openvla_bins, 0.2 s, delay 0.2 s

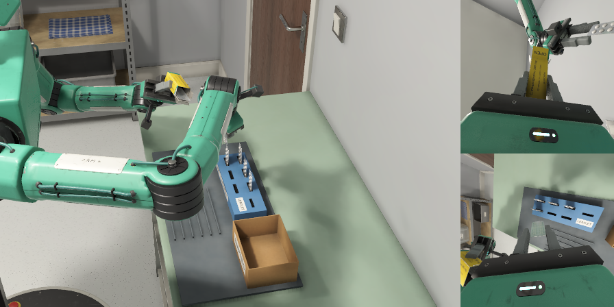R -12 -68 1671, 4 36 93, 55 77 -32, 34. L -143 -179 1703, 51 -7 -85, 85 15 50, 36. Base. Camera 1214, 2 -79 -61

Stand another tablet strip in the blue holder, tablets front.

135 139 152 92 141 151 73 128 128 128 128 128 128 72 128 128 128
